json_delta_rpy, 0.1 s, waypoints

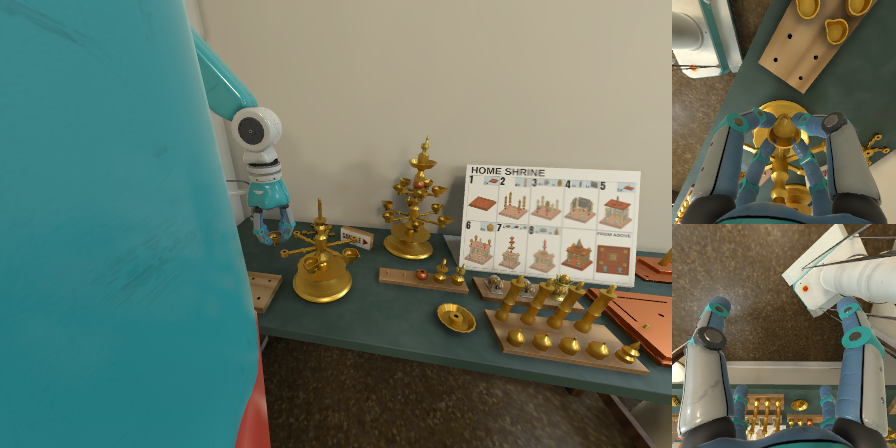R 276 -151 251, 0 0 -100, -8 100 0, 126, tips 0 -73 123, 72 0 123, 0 72 123, -72 0 123. L 215 509 168, 0 0 -100, -63 78 0, 27, tips 0 20 123, 20 0 123, 0 -20 123, -20 0 123. Base. Head 60 28. Camera 121 79 421, 44 76 -47, 87 -50 0

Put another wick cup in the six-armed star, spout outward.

{"right": {"position": {"x": -0.1, "y": 0.0, "z": 0.1}, "rotation": {"roll": 0.0, "pitch": 0.1, "yaw": -0.1}}, "left": {"position": {"x": 15.2, "y": -2.6, "z": 0.8}, "rotation": {"roll": 0.0, "pitch": 0.0, "yaw": -3.5}, "grip": 0.10, "thumb": {"thumb_x": 0.0, "thumb_y": -8.9, "thumb_z": -3.5}, "index": {"index_x": -11.9, "index_y": 0.0, "index_z": -5.2}, "middle": {"middle_x": 0.0, "middle_y": 13.9, "middle_z": -5.7}, "ring": {"ring_x": 12.9, "ring_y": 0.0, "ring_z": -5.2}}, "base": {"forward": 0.7, "left": 0.0, "turn_left": 0.0}, "head": {"pan": -0.4, "tilt": 0.2}}
